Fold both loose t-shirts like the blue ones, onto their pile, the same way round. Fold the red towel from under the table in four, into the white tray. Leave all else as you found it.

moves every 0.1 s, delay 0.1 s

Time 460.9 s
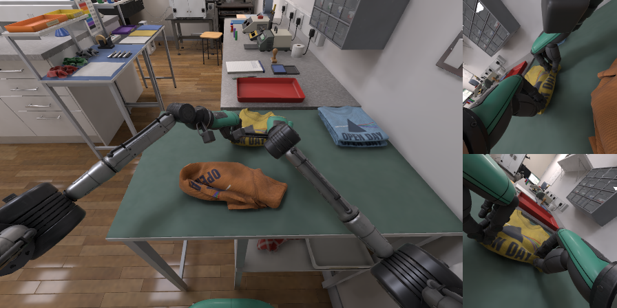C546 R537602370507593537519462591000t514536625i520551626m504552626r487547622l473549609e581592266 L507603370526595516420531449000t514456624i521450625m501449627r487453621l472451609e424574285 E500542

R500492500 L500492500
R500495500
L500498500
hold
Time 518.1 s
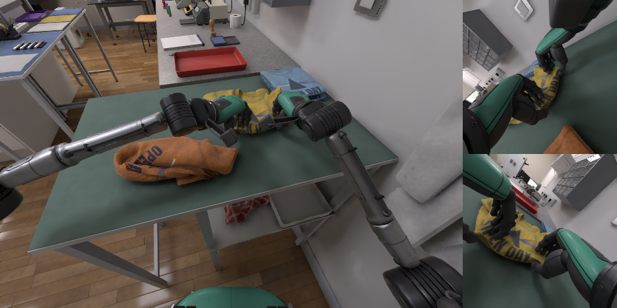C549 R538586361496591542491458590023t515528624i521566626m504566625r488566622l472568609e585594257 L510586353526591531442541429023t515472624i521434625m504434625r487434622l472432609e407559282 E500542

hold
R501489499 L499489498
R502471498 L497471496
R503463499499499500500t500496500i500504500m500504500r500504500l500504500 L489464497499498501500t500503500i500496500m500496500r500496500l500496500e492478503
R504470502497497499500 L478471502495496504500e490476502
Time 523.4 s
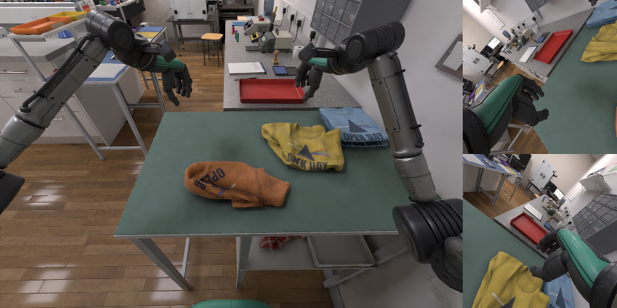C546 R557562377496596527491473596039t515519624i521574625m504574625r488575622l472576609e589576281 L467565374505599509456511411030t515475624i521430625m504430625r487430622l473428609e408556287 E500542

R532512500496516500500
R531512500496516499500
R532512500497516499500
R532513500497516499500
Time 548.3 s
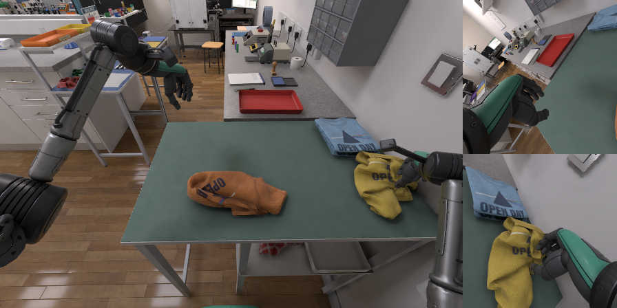C544 R624603333512598513567482572031t515524624i521570625m504569625r488569622l472571610e580603239 L467566376505599509456510411030t515475624i521430625m504430625r487430622l473428609e419567289 E500542

R499496499t500499500m500501500r500502500l500502500
R498491498i500501500m500502500r500502500
R496484497500499500500
R493479495501497500500
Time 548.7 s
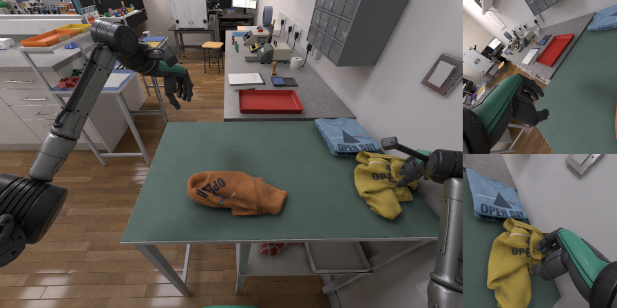C544 R624601333512598513567482572033t515523624i521570625m504571625r488571622l472573610e580603240 L467566376505599509456510411030t515475624i521430625m504430625r487430622l473428609e419567289 E500542

R492477494501497499500
R492477494501497499500
R492477494501497499500
R493478494501497499500
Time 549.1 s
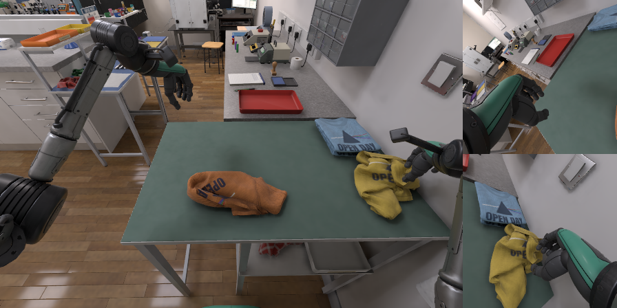C544 R620591331513598515563480575033t515523624i521571625m504572625r488571622l472573610e582602241 L467566376505599509456510411030t515475624i522430625m504430625r487430622l473428609e419567289 E500542

R495485496
hold
hold
R500500500
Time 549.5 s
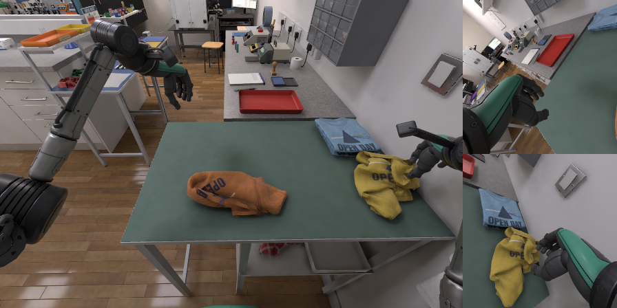C544 R619586329513598516561479576033t515523624i521571625m504572625r488571622l472573610e583601243 L467566376505599509456510411030t515475624i521430625m504430625r487430622l473428609e419567289 E500542

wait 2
R495495501501496500500t500499500i500501500m500501500r500502500l500502500 L512504488500505500500t500504500i500497500m500497500r500497500l500497500
R489491502501492499500 L525508476500511500500
R488489501501491499500 L530510470500513500500t500503500
R488489501502491499500 L530509470499513500500
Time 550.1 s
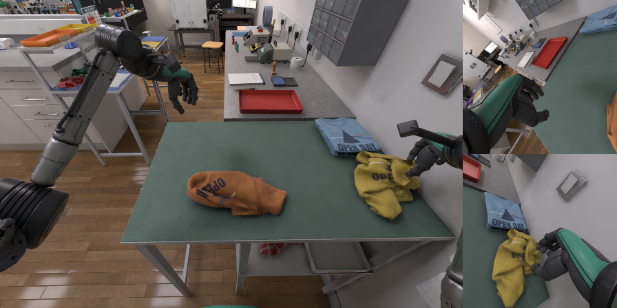C544 R616583330513598518555478581035t515522624i521572625m504572625r488573622l472575610e583601243 L474568369505599509447511416035t515478624i522428625m504428625r487428622l472426609e419570287 E500542

R488489502502490499500 L530509471499513500500
R488490503502490500500 L529510472499512501500
R488490502502491500500 L529510472499512501500
R488490502502491499500 L530510471499513500500
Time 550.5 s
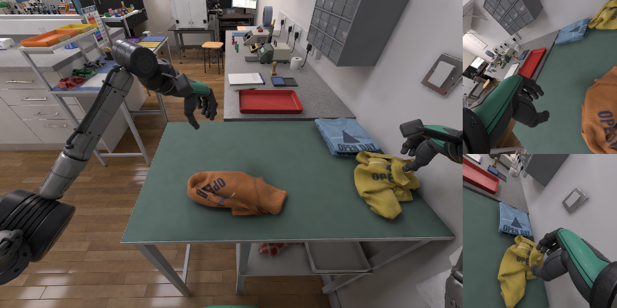C544 R611579331511597522544475586035t515522624i521572625m504573625r488573622l472575610e584601244 L485572358506600507434509426036t515479624i522428625m504428625r487427622l472426609e421574285 E500542

R487490502501491499500 L530509471500513500500
R487490502501491500500t500497500i500502500m500502500r500502499l500502500 L529510472500513500500t500502500i499498500m500498500r500498500l500498500
R486491503502490500500 L528513475499514500500
R485492503503489500500 L528516477499515501500l500498500
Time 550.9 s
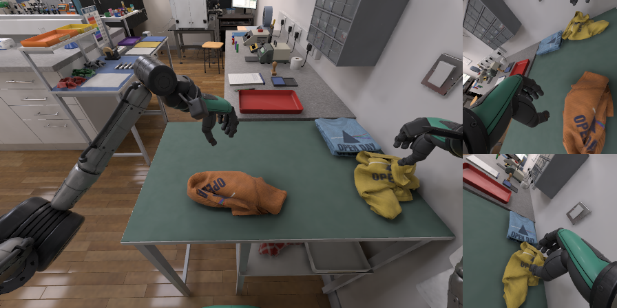C544 R605575332509596525532473591036t514521624i521572625m504573625r488574622l472575610e585600245 L498577346506600506421509440037t515479624i521427625m504427625r487427622l472425609e423578284 E500542

R485493503503489500500 L528517478499515501500
R485493504503489500500 L528518478499515501500
R485493504503488500500 L528518479499515501500
R485494503503488500500 L529518479500515501500
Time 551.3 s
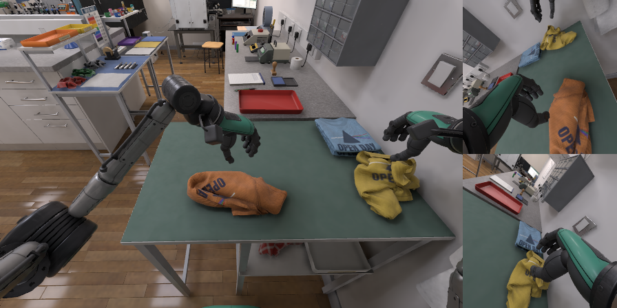C544 R598572333505595531516469594040t514519624i521574625m504574625r488575621l472577610e585600246 L511584336506600503409506459040t515480624i521426625m504426625r487425622l472423609e428580283 E500542

R485494503503489500500 L528518479500515501500
R485493504503489500500 L528517478499515501500
R485493504502488500500 L528517478499515501500
R486494504502489500500 L526516480500514501500
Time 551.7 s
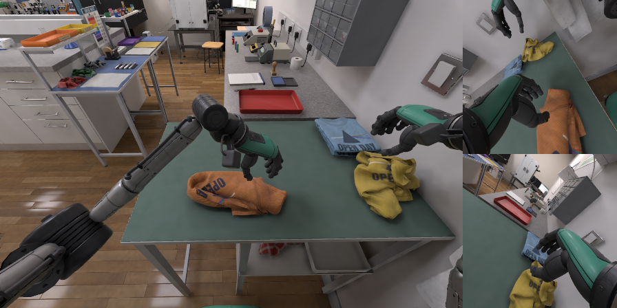C544 R591568335499593536497464593040t514519624i521574625m504574625r488575621l472577610e585599248 L525593325504600501401504484040t515480624i521426625m504426625r487425622l472423609e437583284 E500542

R491496502502494500500 L516510488500508500500e506499502
R497498500501498500500
L499500499
hold
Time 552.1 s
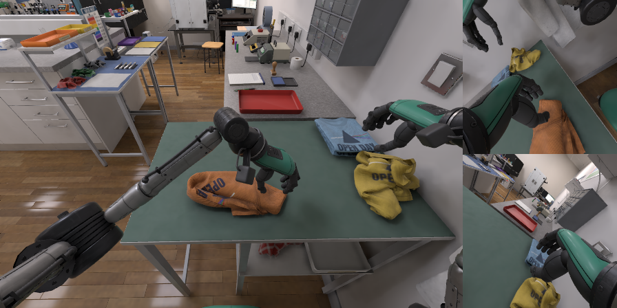C544 R587567336496593537489463592040t514519624i521574625m504574625r488575621l472577610e585599248 L531597321503600500400503494040t515480624i521426625m504426625r487425622l472423609e438583284 E500542

R500500500 L500501500500501500500
L503507499500507500500
L506513496500512500500
L507516495500515500500
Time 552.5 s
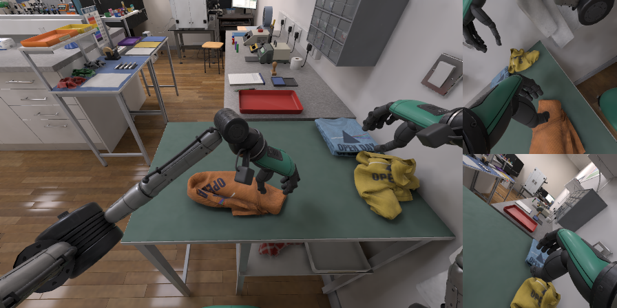C544 R587567336496593537489463592040t514519624i521574625m504574625r488575621l472577610e585599249 L531599320503600500400503501040t515480624i521426625m504426625r487425622l472423609e440583284 E500542

L506517495500515500500
L506516495500515500500
L506516495500515500500
L504519496500511500500
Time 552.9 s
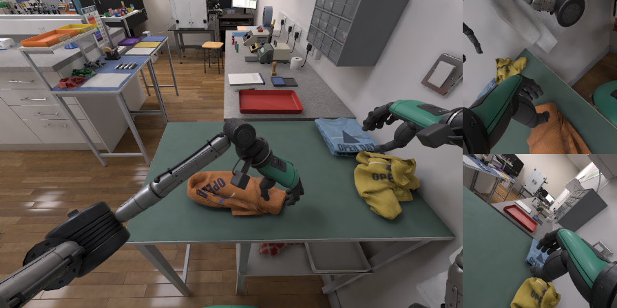C544 R587567336496593537490463592040t514519624i521574625m504574625r488575621l472577610e585599248 L534607318503600499403503524040t515480624i521426625m504426625r487425622l472423609e443583285 E500542

L502521498500506500500
L501522499500504500500
L501520499500504500500
L501512499
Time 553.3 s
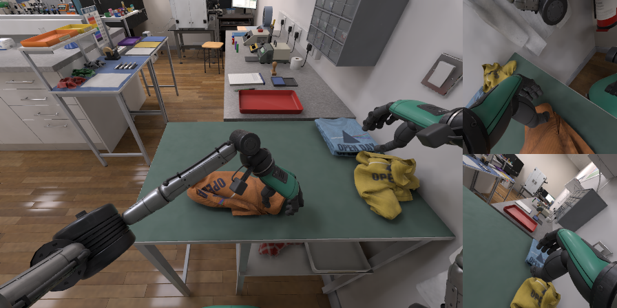C544 R587567336496593537490463592040t514519624i521574625m504574625r488575621l472577610e585599248 L535616317503600499406503534040t515480624i521426625m504426625r487425622l472423609e445584284 E500542

L500504499500501500500
hold
hold
L500501500
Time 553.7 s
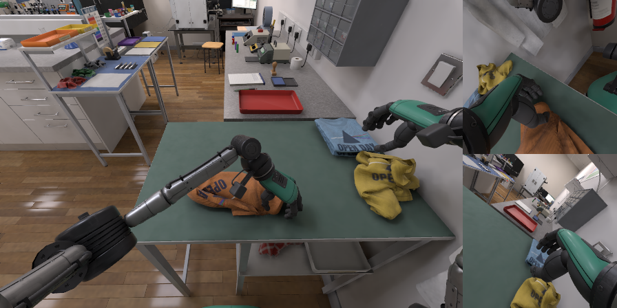C544 R587567336496593537490463592040t514519624i521574625m504574625r488575621l472577610e585599249 L535618317503600499407503536040t515481624i521426625m504426625r487425622l472423609e445584284 E500542

hold
hold
hold
hold
hold
Lt500499500
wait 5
Lt501498501
hold
hold
hold
hold
Lt500499499
Lt500495499i500501500m500501500r500505500l500504500
Lt500491498i500503499m500502499r500506500l500506500
L499501500t500496500i500504500m500504500r500504500l500503500
Lt501495499i500503500m500502500r500503500l500503500
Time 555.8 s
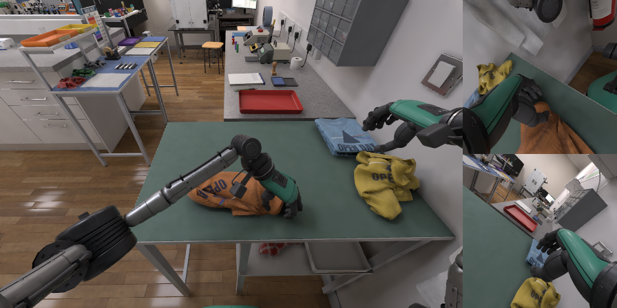C544 R587567336496593537490463592040t514519624i521574625m504574625r488575621l472577610e585599249 L535618317503600499407503536036t515478624i521427625m504426625r487429622l472427609e445584284 E500542

L499500500t500501500i500500501
Lt500498500i500504500m500504500l500503500
L499500500t501495499i500503499m500502499r500502500l500503500
L498500500t500500501i500502500m500501500r500503500l500502500
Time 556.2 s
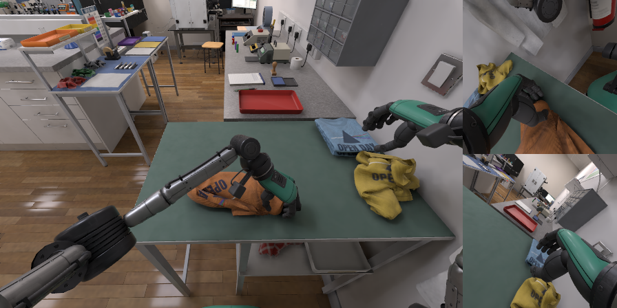C544 R587567336496593537490463592040t514519624i521574625m504574625r488575621l472577610e585599249 L535618317503600499407503536031t515475624i521430626m504429625r487432622l472430609e445584284 E500542

Lt500497500i500504500m500504500r500505500l500505500
L499501500
L499501501t501496500i501505500m500504500r500505500l500506500
L499500501i501505500m500504500
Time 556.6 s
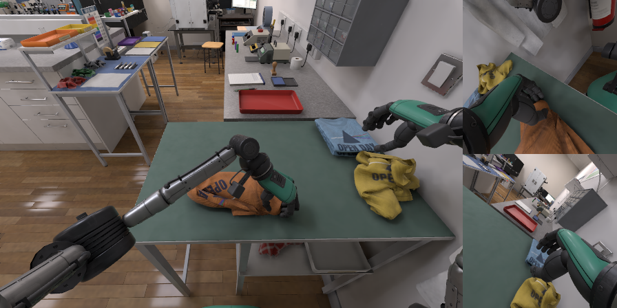C544 R587567336496593537490463592040t514519624i521574625m504574625r488575621l472577610e585599248 L534618317503600499407503536024t514473624i520435625m504434625r487437622l472435609e444584283 E500542

L499500500t501492500i500505500m500504500r500505500l500505500
L499501500t500496500i500505500m500504500
L499501500t500495500i500505500m500505500r500506500l500506500
L499500500t500495500i500505500r500506500l500506500
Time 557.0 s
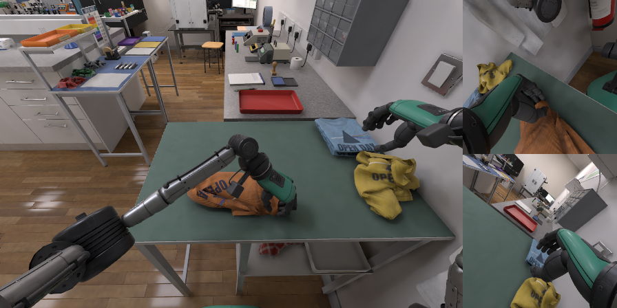C544 R587567336496593537490463592040t514519624i521574625m504574625r488575621l472577610e585599248 L534618318503600499407503536013t515468624i521441625m504439625r487442622l472441610e444584283 E500542

L499500501i500506500m500505500r500506499l500506500
Lt500494500i500506500m500505500r500507499l501506500
Lt500493499i500506499m500505500r500506500l501505500
Lt500493499i500507498m500505500
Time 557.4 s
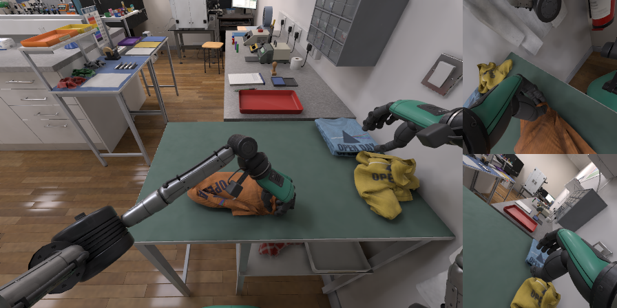C544 R587567336496593537490463592040t514519624i521574625m504574625r488575621l472577610e585599249 L533618318503600499407503536003t515464625i521447626m504445625r487450622l472449610e444584283 E500542

Lt500493500m500505500
Lt501498499m500506500
Lt501493498i499502499m500502499
L500501500t502481493i498507497m501504497
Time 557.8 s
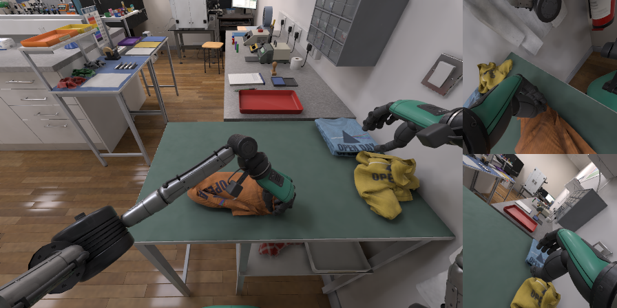C544 R587567336496593537490463592040t514519624i521574625m504574625r488575621l472577610e585599249 L533618318503600499407503536000t514463626i522451625m504449626r487453622l473451610e444584284 E500542

Lt503470488i498512495m501506496
Lt505465483i498517492m501509495
hold
hold
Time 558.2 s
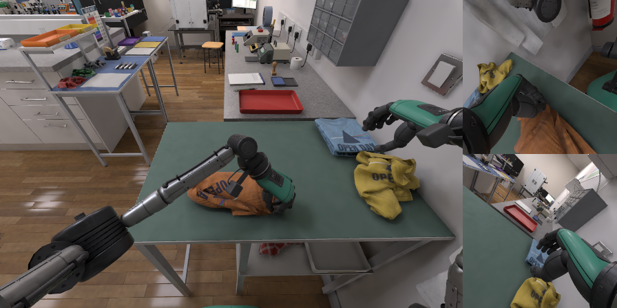C544 R587567336496593537490463592040t514519624i521574625m504574625r488575621l472577610e585599248 L533618318503600499407503536000t515460625i521450625m504449625r487453622l473451610e444584283 E500542

Lt504471485i498515493
L500498500500499499500
L498490502500496499500
L496481505500493499500
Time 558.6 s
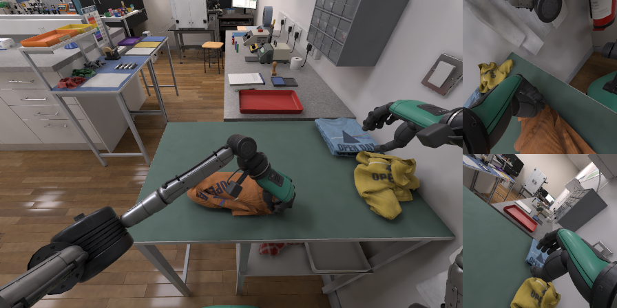C544 R587567336496593537490463592040t514519624i521574625m504574625r488575621l472577610e585599248 L533617318503600499406504534000t514457624i521451625m504449625r487453622l473451610e443584283 E500542

L496476506499491498500
L496475506499491498500
L495475506500491499500
L495477505500491499500
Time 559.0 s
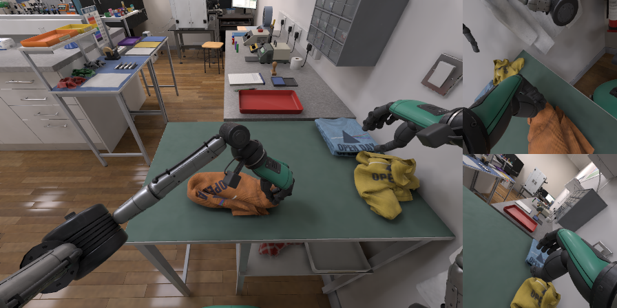C544 R587567336496593537490463592040t514519624i521574625m504574625r488575621l472577610e585599248 L532607321506600499403506522000t514457624i521451625m504449625r487453622l473451610e441583284 E500542

L497486503
hold
hold
hold
hold
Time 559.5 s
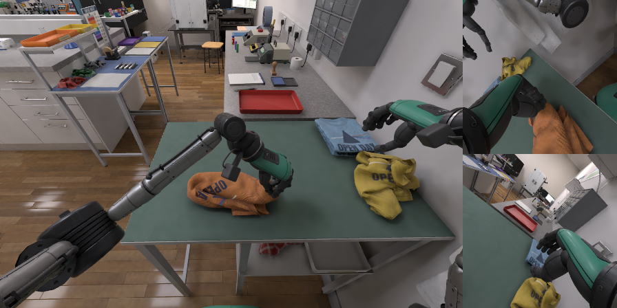C544 R587567336496593537490463592040t514519624i521574625m504574625r488575621l472577610e585599248 L530602322507600499401507516000t514457624i521451625m504449625r487453622l473451610e439582284 E500542

hold
L495482509500494498500
L489464518500489495500
L486457521500487494500
L486457520500487494500
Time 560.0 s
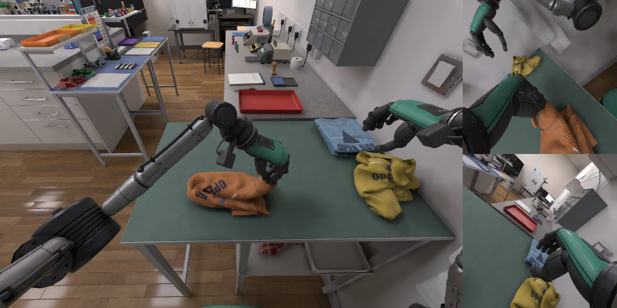C544 R587567336496593537490463592040t514519624i521574625m504574625r488575621l472577610e585599248 L528592327512599500401512505000t514457624i521450625m504449625r487453622l473451610e437581286 E500542

L487457520500488494500
L487458521500488495500
L487458521500488495500
L487458520501487494500
